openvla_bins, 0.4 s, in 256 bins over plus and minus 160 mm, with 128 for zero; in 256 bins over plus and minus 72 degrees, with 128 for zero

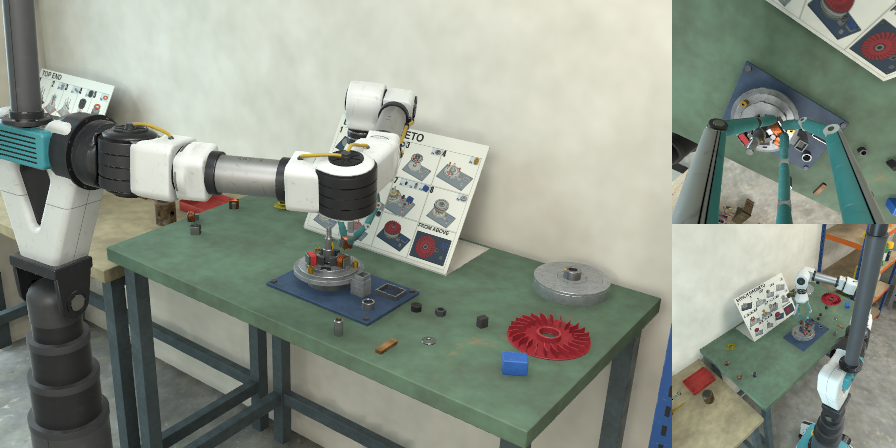R 35 26 1737, -8 93 36, 77 28 -57, 14, tips 0 -20 199, 2 1 198, -15 9 199. Base. Camera 791, 1 -92 -38

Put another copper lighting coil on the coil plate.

127 133 130 128 128 128 0 128 128 128 128 128 128 128 128 128 128 128 128
